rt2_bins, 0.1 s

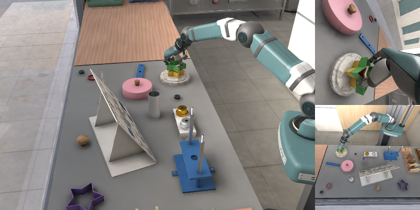R 630 -511 91, -16 -36 -92, 98 -18 -10, 37, tips 15 11 124, 15 81 125, 6 44 67. Base. Camera 388 964 873, 18 -80 -57, -98 -22 -1

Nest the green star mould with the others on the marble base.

0 128 128 127 126 127 128 197 128 128 128 128 128 128 128 128 128 128 128 128
